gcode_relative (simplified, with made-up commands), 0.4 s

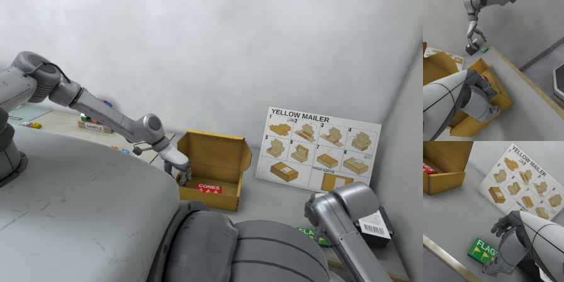R 539 -408 860, 0 0 -100, 100 9 0, 71, tips 11 7 134, 25 95 135, 7 94 135, -11 95 132. L 592 55 849, 0 0 -100, 1 100 0, 5, tips 17 -38 134, 25 -60 135, 6 -59 136, -11 -58 131. Base. Camera -45 -214 1437, 84 20 -50, 26 -96 6

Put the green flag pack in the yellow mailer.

T1 G91 G1 X-1.4 Y-4.9 Z-7.3 A0.0 B0.0 C0.0 S71.4
T2 G91 G1 X0.0 Y0.0 Z0.0 A0.0 B0.0 C0.0 S0.0
